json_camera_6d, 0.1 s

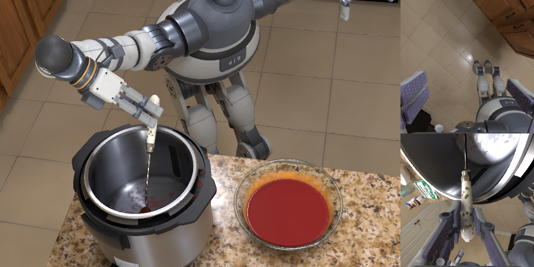R -107 -40 1258, 71 46 53, -53 -14 84, 20. L 402 -306 1496, 8 64 77, -84 46 -30, 120. Camera 1200, -8 -64 -77
{"right": {"position": [-0.107, -0.040, 1.258], "rotation": [-0.463, 0.875, -0.142, -0.527, -0.143, 0.838], "gripper": 0.020}, "left": {"position": [0.402, -0.306, 1.496], "rotation": [0.543, 0.619, -0.568, -0.836, 0.461, -0.298], "gripper": 0.120}}

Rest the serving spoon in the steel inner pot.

{"right": {"position": [-0.107, -0.040, 1.258], "rotation": [-0.463, 0.876, -0.134, -0.526, -0.150, 0.837], "gripper": 0.000}, "left": {"position": [0.402, -0.306, 1.496], "rotation": [0.543, 0.619, -0.568, -0.836, 0.461, -0.298], "gripper": 0.120}}
